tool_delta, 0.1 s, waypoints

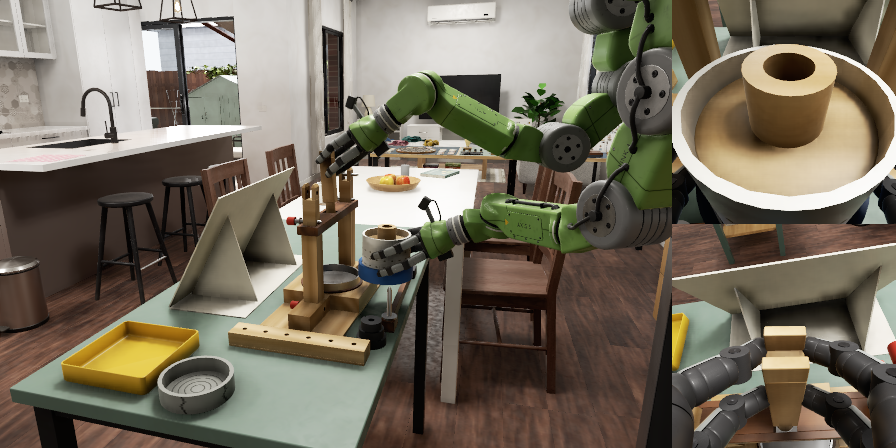R -19 166 1100, -76 61 22, 35 10 93, 17, tips 18 -16 146, 18 18 146, -18 17 146, -18 -16 146. L 106 355 1032, -86 42 29, 33 1 94, 96, tips 19 57 147, 18 -55 147, -18 -63 146, -18 64 146. Base. Camera 479, 0 26 96, 100 2 0

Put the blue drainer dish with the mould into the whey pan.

R500499500500500500486t500525487i500462477m500464480r500535480 L493511496499500500485t500474500i500543494m500548497r500451497 B500500500
